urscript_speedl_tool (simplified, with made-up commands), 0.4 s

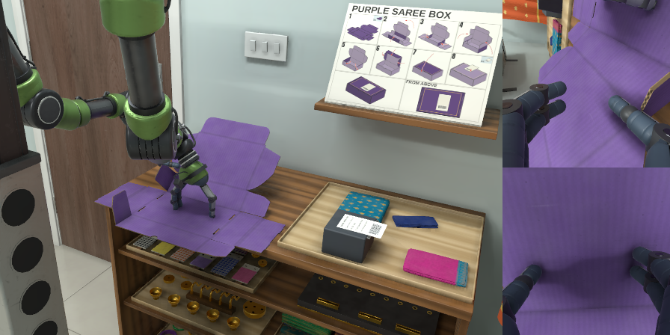R -153 697 1257, 0 100 1, -91 -1 41, 101, tips 0 -60 145, 12 59 146, -12 58 147. L -214 595 1414, 87 45 -19, -44 89 10, 47, tips 0 34 145, 12 -30 147, -12 -30 147. Base. Camera 715, 1 41 91, 100 -3 0

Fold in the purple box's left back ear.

right: speedl(in_tool([-0.001, 0.000, 0.000, 0.00, 0.00, 0.00]), a=5)
right: rq_move(81)
right: set_thumb([0.000, 0.003, 0.000])
right: set_index([0.000, -0.003, 0.000])
right: set_middle([0.000, 0.005, 0.000])
left: speedl(in_tool([-0.063, -0.030, 0.000, 0.01, -0.06, -0.04]), a=5)
left: rq_move(157)
left: set_thumb([0.000, -0.005, 0.000])
left: set_index([0.000, 0.000, 0.000])
left: set_middle([0.000, 0.000, 0.000])
set_base([0.000, 0.000, 0.000])
